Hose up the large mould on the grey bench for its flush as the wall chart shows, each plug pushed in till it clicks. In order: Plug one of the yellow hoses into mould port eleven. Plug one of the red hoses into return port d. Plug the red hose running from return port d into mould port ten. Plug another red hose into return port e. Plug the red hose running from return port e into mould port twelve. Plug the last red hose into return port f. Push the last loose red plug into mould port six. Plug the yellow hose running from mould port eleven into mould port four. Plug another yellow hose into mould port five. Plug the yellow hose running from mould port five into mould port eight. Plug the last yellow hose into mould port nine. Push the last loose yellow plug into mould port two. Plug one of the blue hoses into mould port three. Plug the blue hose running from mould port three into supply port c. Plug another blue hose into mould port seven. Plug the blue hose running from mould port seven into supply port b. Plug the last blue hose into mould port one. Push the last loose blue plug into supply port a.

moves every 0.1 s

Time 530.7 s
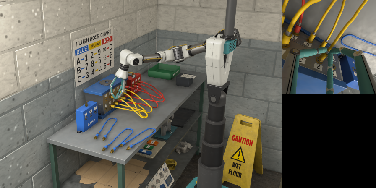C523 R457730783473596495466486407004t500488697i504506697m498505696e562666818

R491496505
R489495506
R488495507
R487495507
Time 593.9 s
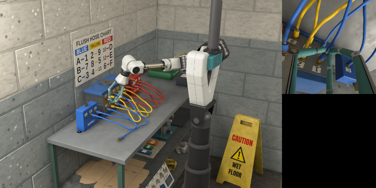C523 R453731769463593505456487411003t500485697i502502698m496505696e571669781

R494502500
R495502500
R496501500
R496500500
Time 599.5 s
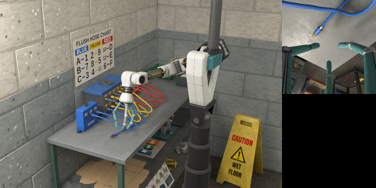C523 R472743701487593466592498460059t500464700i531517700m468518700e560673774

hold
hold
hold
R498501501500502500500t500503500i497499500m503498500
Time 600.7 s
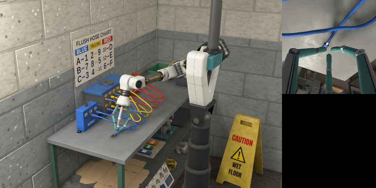C523 R464751710480593469580498441008t500487697i508505697m492505697e561677772

R496516503m495503502
R498518501
R499516500
hold
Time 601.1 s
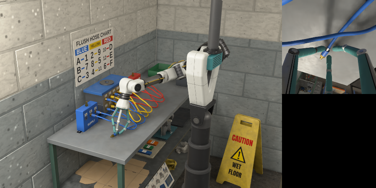C523 R463756711479593470579498439022t500482700i515509699m485509699e561679771

R500505499
hold
hold
hold
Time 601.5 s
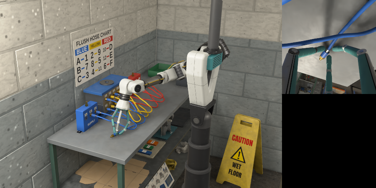C523 R463757711479593470579498439022t500482700i514509699m485509699e561680770

Ri502500501
Rt500503500i499499501m502499500
R500502499t500505500i497498501m504498500
R499505499t500505500i497497500
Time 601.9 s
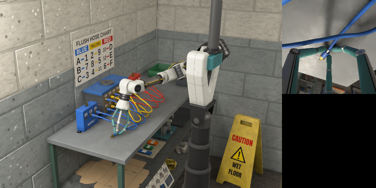C523 R463757711479593470579498439018t500484700i513508699m486508699e561680770

R499506499t500501500i496497500m504497500
Ri497497501m500499500
R500504499
Rt500508497i496496498m509494496
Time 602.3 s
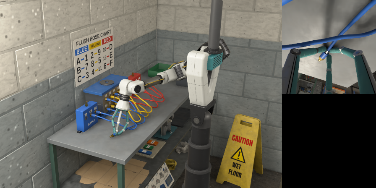C523 R463758711479593470580498439013t500485700i506505699m487508700e561680770

Rt500523491i479486488m528484487
Rt500536483i464477476m543475475
Rt500539481i459474472m543472472
Ri460474473m537475475
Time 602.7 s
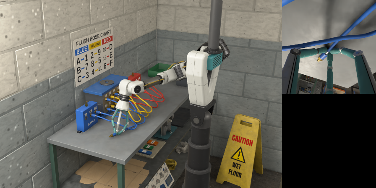C523 R462759711479593470579498439003t500488698i504505697m498505696e561680770

hold
hold
R501490498500503500500
R501476498500506499500
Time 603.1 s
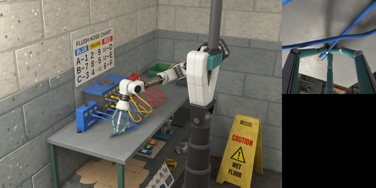C523 R463758711479593470579498438003t500488698i504505697m497505696e561680770

R500458498500509499500t500534484i464477476m534477478e498485510
R499445498501513498500t500527489i472481484m525482486
R493442498501521497500t500526489i472482484
R486445498501528496500
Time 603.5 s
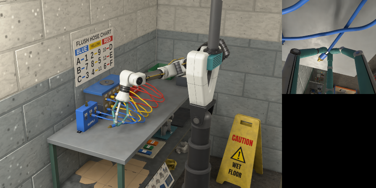C523 R461742711476594475567497426004t500488698i504505697m497505696e560675773

R479457498500534496500
R473469499499538496500t500530487i468479481m529480483
R470480500499540497500t500534485i464477477m533477479
R467488500498541498500t500537482i460474473m537475475
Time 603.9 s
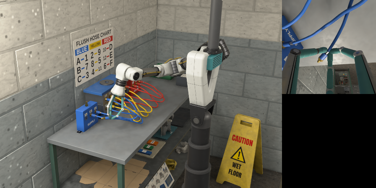C523 R454733712472595483536494407003t500488698i504505697m498505696e553674769

R466493500498542500500
R466498500498542501500
R467501500497541503500
R468504500497540504500
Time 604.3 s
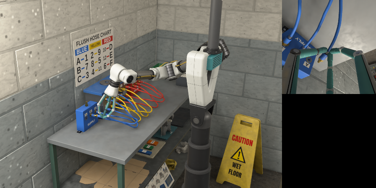C523 R441732714466594496486491401003t500488698i505505697m498505696e545677761

R472513500497535504500
R477521500497529504500
R481522502498519503500t500534484i463477476m533477478
R484517504t500535483i462476475m534476477
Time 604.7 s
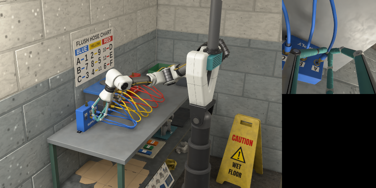C523 R433738715463593504458487410003t500488698i505505697m498505696e542682753

R489509503t500537482i460475473m536475475
R494504502
hold
hold
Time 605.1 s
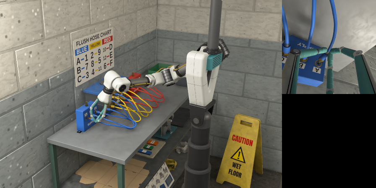C523 R431740716462593504456486411003t500488698i505505697m498505696e541683751

hold
R498499499
R495499500500501500500
R493498501
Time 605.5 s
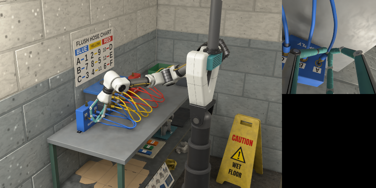C523 R430740717462593505456486411003t500488698i505505697m498505696e540683751

R493498501
R493499501
R494501501
R494502501
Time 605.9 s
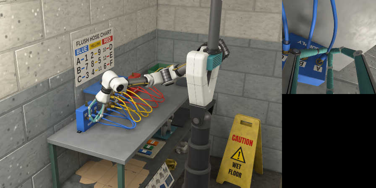C523 R428740717463593505456486411003t500488698i505505697m498505696e539682750

R495502500
R496502500
R496500500
R495498502500499499500
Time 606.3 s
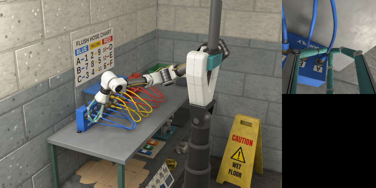C523 R426741718463593505456486411003t500488698i505505697m498505696e538681749

R494496503499498497500
R494495504498498496500m536475476
R494494505498498496500
R494494505
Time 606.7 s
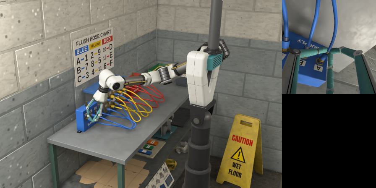C523 R426740719466594502457486411003t500488698i505505697m499505695e536679749

hold
R497497501
R497497501500500500500
hold
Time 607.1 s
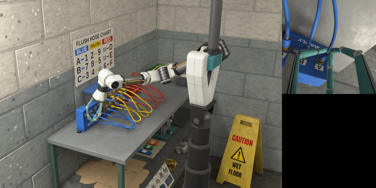C523 R425740719468595501458486410003t500488698i505505697m499505695e535678749

hold
R497497502
R496496503
R494496504
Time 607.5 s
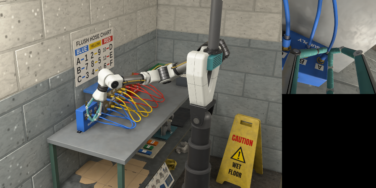C523 R425739719468595501458486410003t500488698i505505697m499505695e535678749

R492496504
R491496505
R489495505
R487495506
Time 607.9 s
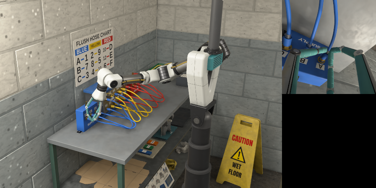C523 R425739720468595501458486410004t500488698i507505697m501505695e534677748

R486495506
hold
hold
hold
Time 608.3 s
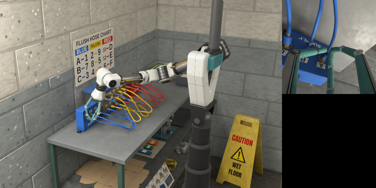C523 R424739720469595500457486411005t500488698i508504698m502505695e533677747

hold
R495497502t500532485i461478477m527478481
R500498499t500513494i483490491m506490494
R502498498t500489500i509506500m481505503
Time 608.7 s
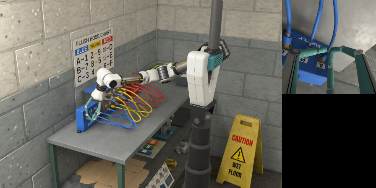C523 R424739720468595501457486411005t500487698i508504697m501505695e533677747

R504499498t500481502i519511502m472511505
R505498498t500479502i523513502m472511505
R506497497t500488502i515508502m481508503
R507489496t500498500i504502500m494503500
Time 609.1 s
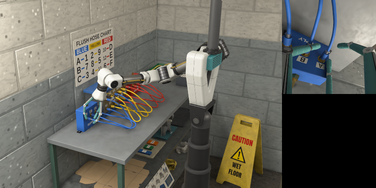C523 R425739720467595501458486411053t500466700i529516699m473516699e535678749

R507479495m497501500
R508468495
R510458494t500501500m501500500
R513452493
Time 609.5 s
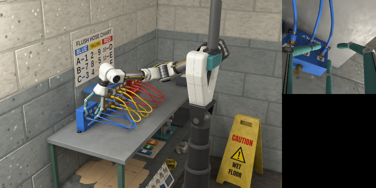C523 R427729718467594501457486411051t500468699i528516699m472516699e535676751

R517449490e498483513
R524450487
R530453484
R536458481
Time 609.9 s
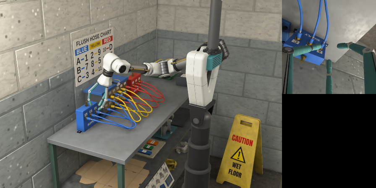C523 R433715715467594501458486411051t500469699i528516699m472516699e536672755

R537461480
R534467482
R528473485e502490510
R519482490e501490508
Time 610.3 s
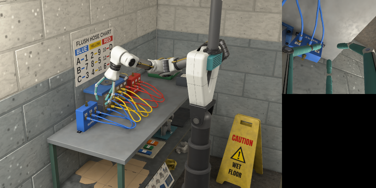C523 R445703709467594501458486411051t500469699i528516699m472516699e537670758

hold
hold
hold
R501499498
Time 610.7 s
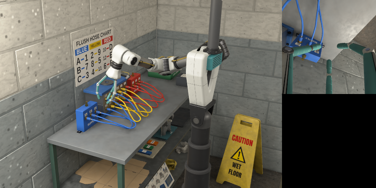C523 R447702709467594501458486411051t500469699i528516699m472516699e537669759

hold
hold
hold
hold
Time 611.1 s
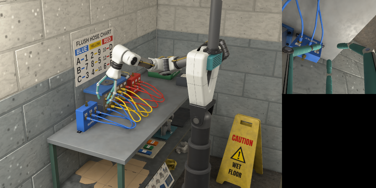C523 R447702708467595501458486411051t500469699i528516699m472516699e537669759

hold
hold
hold
hold
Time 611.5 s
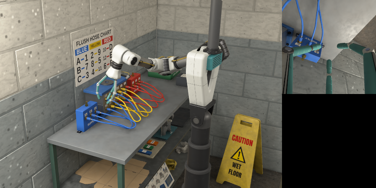C523 R447702708467595501458486411051t500469699i528516699m472516699e537669759

done
